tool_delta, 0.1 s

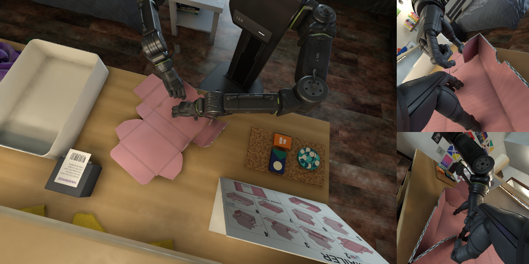R -35 650 366, 13 97 -21, 52 -24 -82, 22, tips 13 15 91, 14 63 91, 5 36 63, -8 34 56, -18 32 50. L -6 697 299, -4 100 -7, 93 1 -36, 76, tips 12 5 105, 17 -83 106, 3 -84 105, -11 -85 102, -23 -83 88. Base. Camera 711, 6 95 31, 100 -6 0

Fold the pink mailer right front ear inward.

R468490468499493497498t500502499i501496499m500500499r500500500l500500500 L500501511498501500498t501497501i501499500m500501501r500500500l500499499 B500500500
